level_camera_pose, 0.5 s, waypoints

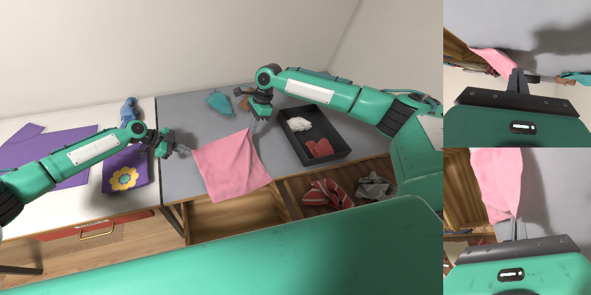R 120 564 498, -16 96 -23, -23 19 95, 2. L -136 630 436, 78 62 5, -6 -1 100, 2. Base. Head -12 54. Camera 1507, 0 81 58, 100 0 0
R530641374484596477477519595002 L466657359578562505494499600002 B500500500 E500500

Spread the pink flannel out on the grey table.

R527621374483597482477514596003 L470654360583555511492492599003
